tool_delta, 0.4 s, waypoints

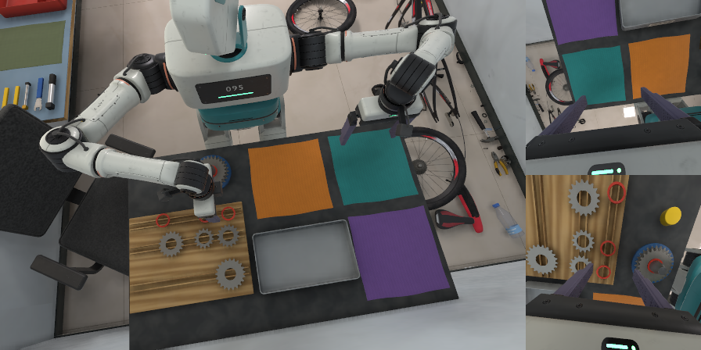R -168 850 197, 0 100 1, -13 -1 99, 95. L 267 721 349, 0 100 0, -99 0 -15, 128. Base. Camera 939, -2 95 32, 100 3 0

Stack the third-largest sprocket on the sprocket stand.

R485343515501500505509 L500500500500500500500 B500500500
